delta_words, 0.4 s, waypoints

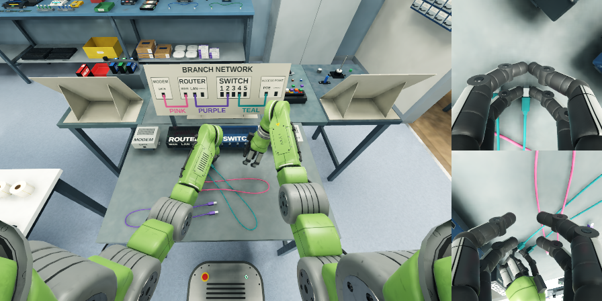R 100 671 437, -29 95 -13, -12 -17 -98, 25, tips 18 -20 146, 18 20 147, -18 20 147, -18 -20 147. L -87 757 487, -12 97 20, 76 -4 65, 0, tips 18 8 145, 18 -6 145, -18 -11 146, -18 10 146. Base. Head 0 54. Camera 779, 0 81 58, 100 0 0

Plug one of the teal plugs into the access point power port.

R left 2 up 3 near 11 tipaway 0 open 1t500499500i500500500m500500500r500500500 L right 33 up 33 near 21 tipaway 24 ccw 14 tipright 6 open 1t500487494i500517491m500520489r500479489 B500500500
